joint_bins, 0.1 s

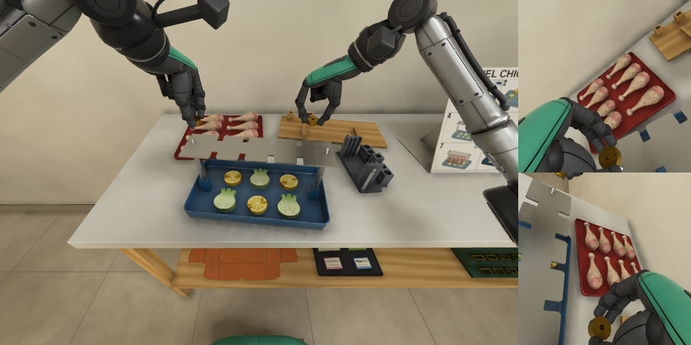R joints 78 36 -39 91 80 -90 -15, 571 -128 202, -1 0 -100, 53 85 0, 21, tips 15 29 124, 23 65 125, 6 65 125, -10 43 55, -22 42 51. L joints 94 45 -57 116 63 -101 59, 512 132 239, 0 0 -100, -100 0 0, 20, tips 15 -28 124, 24 -62 125, 6 -64 125, -10 -43 57, -22 -41 51. Torso joints 195. Base. Head 0 34. Camera 169 0 423, 71 0 -71, 0 -100 0

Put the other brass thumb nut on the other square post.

123 129 127 128 127 131 127 15 128 128 128 128 128 128 128 128 128 128 128 128 128 128 128 124 130 126 129 126 132 129 13 128 128 128 128 128 128 128 128 128 128 128 128 128 128 128 134 128 128 128 128 128
